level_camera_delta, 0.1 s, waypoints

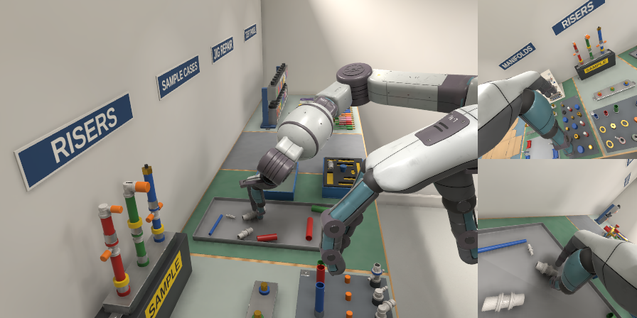R 21 679 1073, -1 100 5, -27 -5 96, 15, tips 21 33 153, 23 83 155, 9 54 93. L 161 269 331, 0 100 0, 100 0 -7, 119, tips 22 14 152, 30 -130 154, 6 -130 154. Base. Camera 714, -2 41 91, 100 6 0

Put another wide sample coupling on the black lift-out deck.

R500508500499499500501t500499500i500501500m500500499 L502499501500500500500 B500500500
